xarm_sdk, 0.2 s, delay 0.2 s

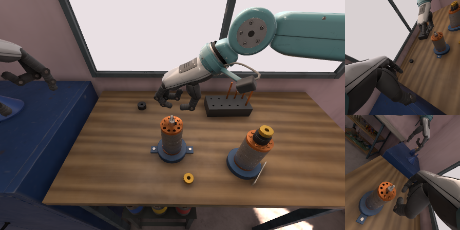R 471 -1 998, 3 9 -100, 11 99 9, 8, tips 18 29 106, 18 62 108, 7 43 68. L 419 289 1078, 0 0 -100, -87 50 0, 48, tips 15 -3 124, 15 -90 125, 6 -44 74. Base. Head 1 46. Camera 190 2 1266, 69 1 -72, 2 -100 0
right.set_servo_cartesian([470.9, -1.0, 998.0, 174.7, 1.0, 173.4])
right.set_gripper_position(75)
right.move_thumb(17.9, 29.2, 106.2)
right.move_index(18.1, 62.4, 107.7)
right.move_middle(6.9, 43.1, 67.9)
left.set_servo_cartesian([419.1, 288.7, 1077.7, -179.8, 0.0, -120.0])
left.set_gripper_position(429)
left.move_thumb(15.0, -3.3, 124.4)
left.move_index(15.0, -89.9, 125.5)
left.move_middle(6.0, -43.7, 74.0)
base.move(0.0, 0.0, 0.0)
head.move(1.0, 46.1)

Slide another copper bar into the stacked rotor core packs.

right.set_servo_cartesian([524.7, -99.6, 992.6, 174.9, 0.7, 169.1])
right.set_gripper_position(68)
right.move_thumb(18.1, 29.9, 106.3)
right.move_index(18.0, 63.6, 107.7)
right.move_middle(5.9, 43.6, 73.3)
left.set_servo_cartesian([419.1, 288.7, 1077.4, -179.8, 0.0, -120.0])
left.set_gripper_position(431)
left.move_thumb(15.1, -2.6, 124.3)
left.move_index(15.1, -90.1, 125.5)
left.move_middle(5.7, -43.9, 73.3)
base.move(-0.2, 0.0, 0.0)
